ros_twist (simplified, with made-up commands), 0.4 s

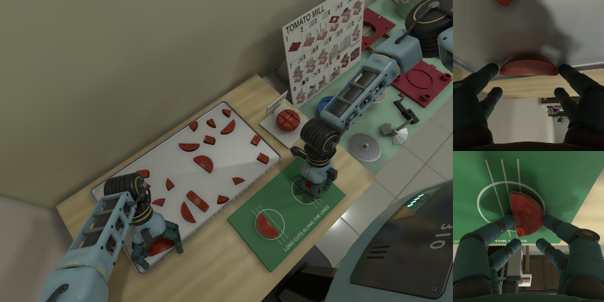R 209 -137 886, -41 0 -91, 0 -100 0, 32, tips 19 -24 131, 19 24 131, -19 18 130, -19 -18 130. L 364 319 879, -57 17 -80, -29 -96 0, 76, tips 19 46 131, 19 -46 131, -19 -46 131, -19 46 131. Base. Camera 247 207 1554, 31 -29 -90, -64 -76 2

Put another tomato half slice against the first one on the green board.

right_twist: {linear: {x: 0.000, y: 0.000, z: 0.000}, angular: {x: 0.00, y: 0.00, z: 0.02}}
right_gripper: {position: 0.032}
right_thumb: {thumb_x: 0.000, thumb_y: -0.007, thumb_z: 0.000}
right_index: {index_x: 0.000, index_y: 0.013, index_z: 0.002}
right_middle: {middle_x: 0.000, middle_y: 0.003, middle_z: 0.000}
right_ring: {ring_x: 0.000, ring_y: -0.003, ring_z: 0.000}
left_twist: {linear: {x: -0.001, y: -0.002, z: 0.001}, angular: {x: 0.00, y: 0.00, z: 0.02}}
left_gripper: {position: 0.070}
left_thumb: {thumb_x: 0.000, thumb_y: -0.009, thumb_z: 0.000}
left_index: {index_x: 0.000, index_y: 0.014, index_z: 0.000}
left_middle: {middle_x: 0.000, middle_y: 0.014, middle_z: 0.000}
left_ring: {ring_x: 0.000, ring_y: -0.014, ring_z: 0.000}
cmd_vel: {linear: {x: 0.000, y: 0.000}, angular: {z: 0.000}}
